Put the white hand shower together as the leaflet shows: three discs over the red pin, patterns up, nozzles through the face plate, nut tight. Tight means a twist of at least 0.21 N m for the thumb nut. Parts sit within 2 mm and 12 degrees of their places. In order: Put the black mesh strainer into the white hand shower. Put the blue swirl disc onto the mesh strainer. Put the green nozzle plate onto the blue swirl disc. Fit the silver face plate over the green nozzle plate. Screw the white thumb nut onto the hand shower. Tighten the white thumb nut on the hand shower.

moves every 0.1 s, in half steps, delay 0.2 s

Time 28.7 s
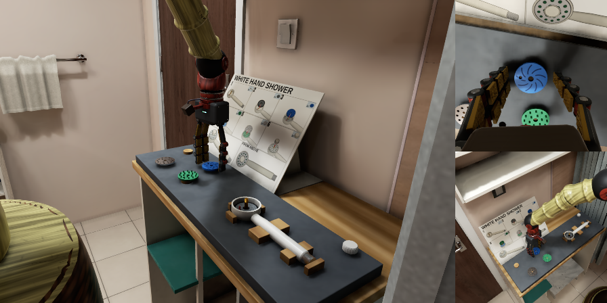C521 R489596470500600501570500429074e455456397

hold
hold
hold
hold
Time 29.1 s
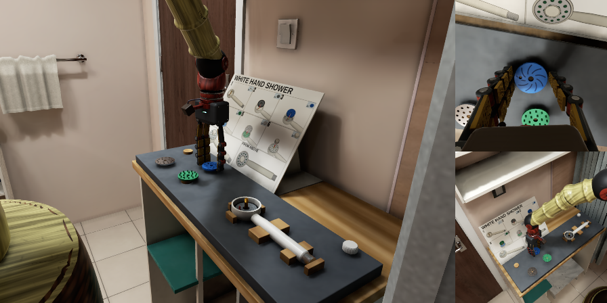C521 R489596469500600501570500429055e455456397

hold
R499498496500500500495
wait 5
R500484494500492500500
R502470487500482500500
R512452468500466500500
R520446445500452500500
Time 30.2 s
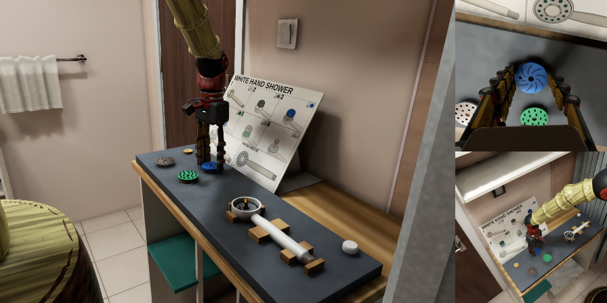C521 R489594469500600501574500433055e455455396

R529448419500440500500
R536456400498432501500
R538466392498428501500
R540474391498428501500
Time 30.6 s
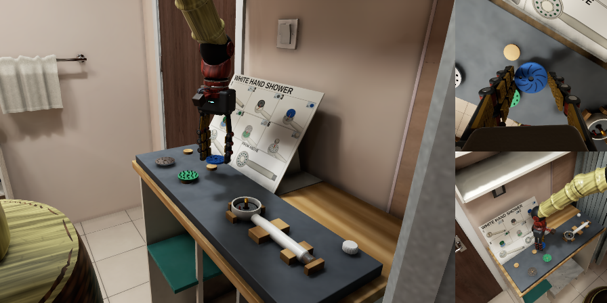C521 R494584454500600501594500466055e456444385

R539482389498428501500
R541486389498428499500
R541492389498426499500
R539500389498428499500
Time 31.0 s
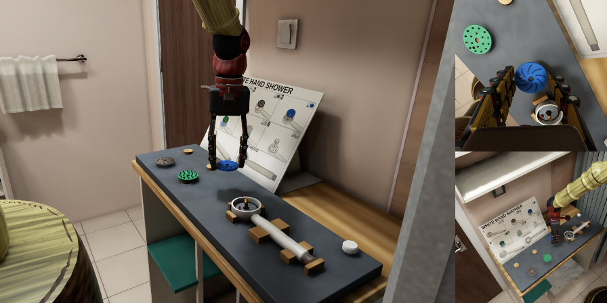C521 R504580430500600501597500523055e458437372

R534508401498436501500
R528514417498446501500
R520518445498460499500
R511520466498472499500
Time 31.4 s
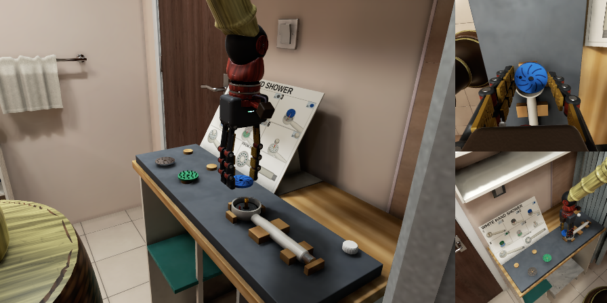C521 R510583411500600500579500561055e462434362

R504510486499486498500
hold
hold
hold
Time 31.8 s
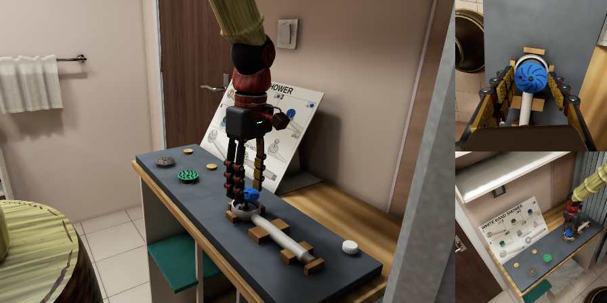C521 R511585409500600500573500568055e463435362

R501498498
R501500498
R501504498501498502500
R499506498
